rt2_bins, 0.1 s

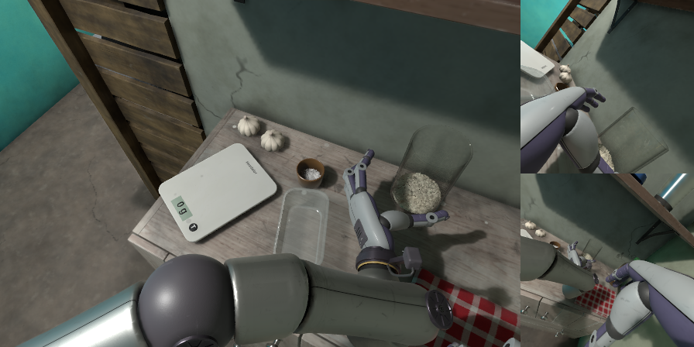R 508 0 313, 0 0 -100, 93 38 0, 106, tips 16 -12 136, 28 115 137, 6 116 138, -18 116 134. L 764 264 102, 97 21 -14, 22 -98 0, 106, tips 16 28 126, 30 -130 127, 5 -131 128, -19 -131 124. Camera 421 58 646, 20 54 -82, 89 -45 -8

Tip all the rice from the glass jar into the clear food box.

0 128 128 128 128 128 128 0 128 128 128 128 128 128 128 128 128 128 128 128 128 127 127 128 128 129 0 128 128 128 128 128 128 128 128 128 128 128 128
